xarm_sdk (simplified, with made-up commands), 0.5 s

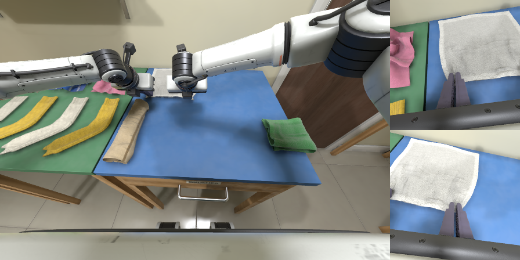R 628 28 821, 65 1 -76, 2 -100 0, 5. L 639 203 821, 64 -3 -77, -5 -100 0, 5. Base. Head 0 52. Camera 145 0 1180, 62 0 -78, 0 -100 0
right.set_servo_cartesian([628.5, 27.8, 820.7, 179.8, -40.2, 1.3])
right.set_gripper_position(35)
left.set_servo_cartesian([639.3, 203.0, 821.3, -179.9, -40.0, -2.7])
left.set_gripper_position(31)
base.move(0.0, 0.0, 0.0)
head.move(0.1, 51.6)

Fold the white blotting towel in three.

right.set_servo_cartesian([616.1, 9.7, 870.0, 180.3, -38.2, 1.2])
right.set_gripper_position(46)
left.set_servo_cartesian([625.9, 184.8, 871.7, -180.3, -38.5, -2.4])
left.set_gripper_position(44)
head.move(0.2, 51.6)
